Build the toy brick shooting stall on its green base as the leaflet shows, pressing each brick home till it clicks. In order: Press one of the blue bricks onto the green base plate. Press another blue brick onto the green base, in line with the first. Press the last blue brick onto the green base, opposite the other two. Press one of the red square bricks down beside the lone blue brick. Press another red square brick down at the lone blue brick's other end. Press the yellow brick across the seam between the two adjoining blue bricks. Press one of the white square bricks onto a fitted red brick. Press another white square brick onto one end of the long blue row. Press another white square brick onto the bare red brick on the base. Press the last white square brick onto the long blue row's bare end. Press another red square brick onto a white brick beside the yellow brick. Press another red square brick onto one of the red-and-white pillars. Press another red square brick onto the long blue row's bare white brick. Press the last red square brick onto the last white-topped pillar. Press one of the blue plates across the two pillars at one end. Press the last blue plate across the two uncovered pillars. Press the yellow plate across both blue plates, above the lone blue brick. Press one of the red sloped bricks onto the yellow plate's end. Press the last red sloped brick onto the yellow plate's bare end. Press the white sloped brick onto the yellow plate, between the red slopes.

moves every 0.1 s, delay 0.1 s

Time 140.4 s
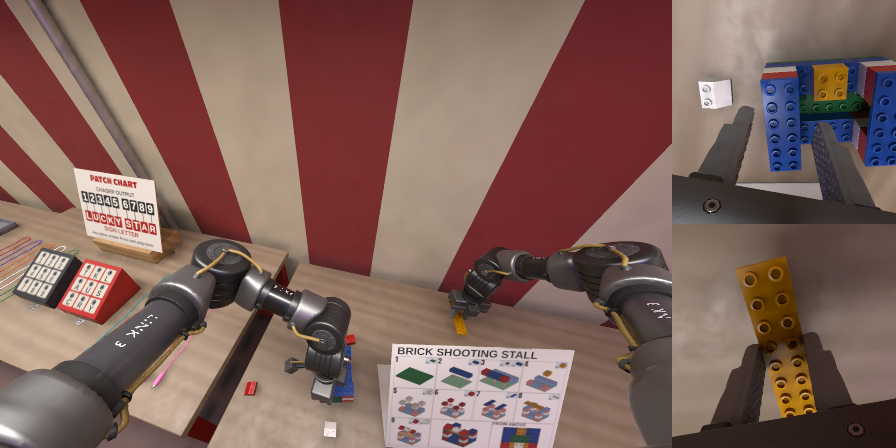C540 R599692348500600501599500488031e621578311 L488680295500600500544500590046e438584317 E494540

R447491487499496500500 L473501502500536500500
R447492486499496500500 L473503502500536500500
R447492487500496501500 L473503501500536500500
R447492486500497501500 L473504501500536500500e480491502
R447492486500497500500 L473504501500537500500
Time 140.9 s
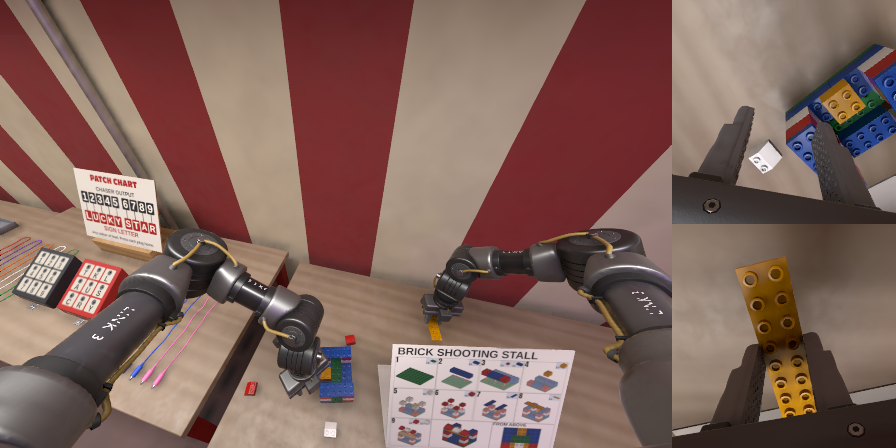C540 R572688340500600500600500494031e612578317 L474682296500600500590500544046e427580318 E494540

R447492487500496500500 L473504502500536500500e473501497
R447493486500496500500 L473504501500536500500e469505495
R447493485499496500500 L473504501500536500500e469504494
R447493483499496500500 L473504501500536500500e468506492
R448493482500497500500 L473504501500536500500
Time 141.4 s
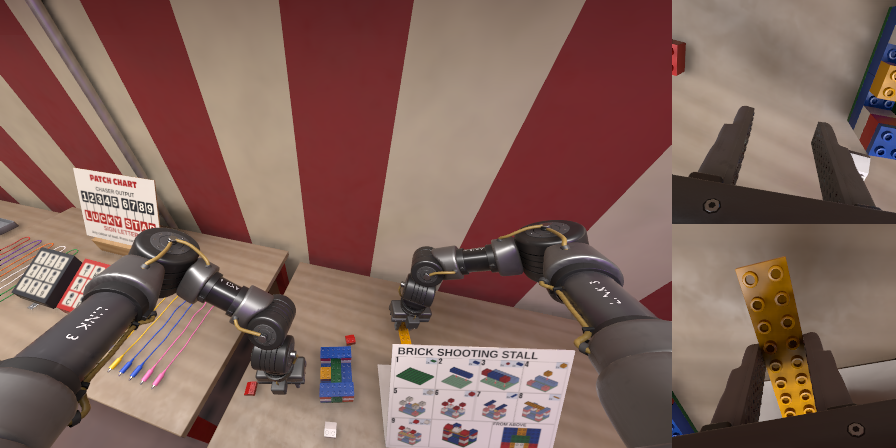C540 R547684334500600500600500501031e594580325 L462684296500600500599500487046e412581315 E494540

R450494481e456504513 L473504501500536500500e468504490
R449495479e453503511 L473504501500537500500e468504489
R450496478 L473504501500536500500e469505487
R451494475 L473504501500536500500e468506485
R453492472 L474504502500536500500e471501487
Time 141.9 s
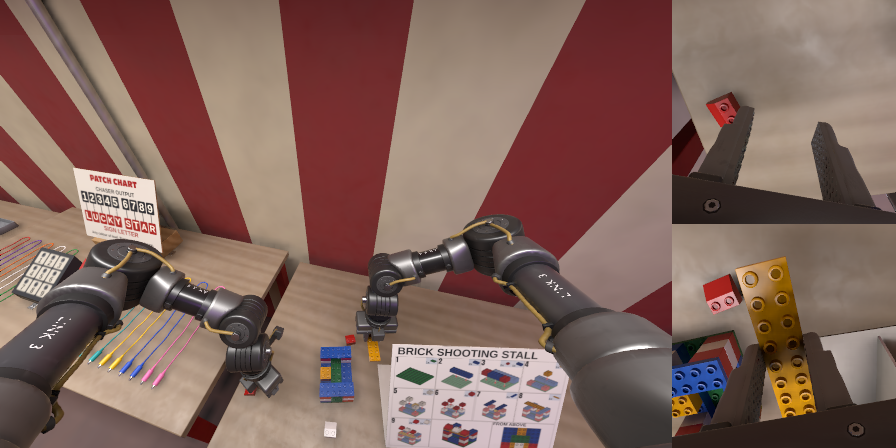C540 R518681322500600500600500502031e571582330 L446686297500600500566500425046e396583309 E494540

R463490468 L474505501500537500500e473500487
R475488464 L474506501501536500500e472503484
R487497471 L477509501500535500500
R495512483 L480511501500534500500
R499516493 L487509501500524500500e486504490
